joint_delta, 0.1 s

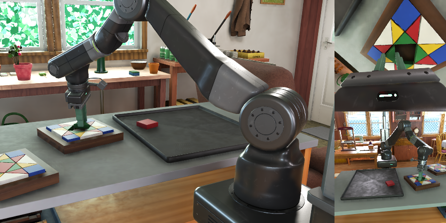R joints -28 63 51 -12 60 -24, 727 233 914, 17 -11 -98, -82 53 -21, 28. Torso joints 496. Base. Camera -445 547 1278, 84 -47 -26, -48 -87 2

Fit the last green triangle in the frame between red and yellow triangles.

R502505499500495499495
